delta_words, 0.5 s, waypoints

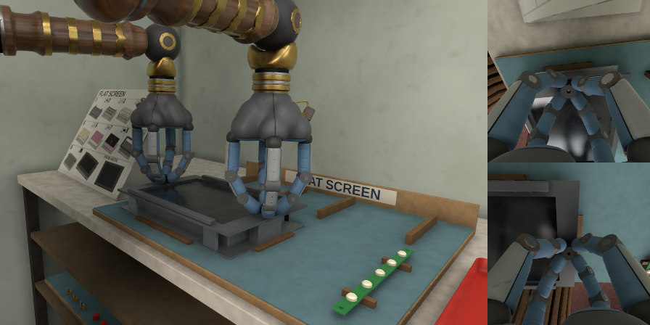R 43 169 545, 0 100 1, 4 1 -100, 20, tips 0 -19 179, 20 0 178, 0 20 179, -20 0 178. L -177 172 753, 0 100 0, 9 0 100, 19, tips 0 19 178, 21 3 179, 0 -19 177, -18 0 178. Camera 1026, 0 18 98, 100 -2 0

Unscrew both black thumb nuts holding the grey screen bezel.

R right 0 ccw 49 close 16t500512494i482500490m500481490r517499491 L up 2 near 1 ccw 49 close 15t500483490i472494482m500523485r524501485
